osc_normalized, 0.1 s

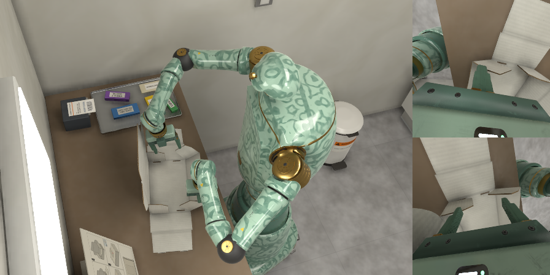R 427 -96 101, -25 0 -97, -97 0 25, 89. L 321 146 94, 0 0 -100, 100 -1 0, 0. Base. Camera 492 993 1705, -12 -57 -81, -99 13 5

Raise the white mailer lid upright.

[0.000, 0.000, 0.000, 0.000, 0.000, 0.000, -0.63, 0.088, -0.001, -0.015, 0.000, 0.000, 0.000, 0.99, 0.000, 0.000, 0.000]
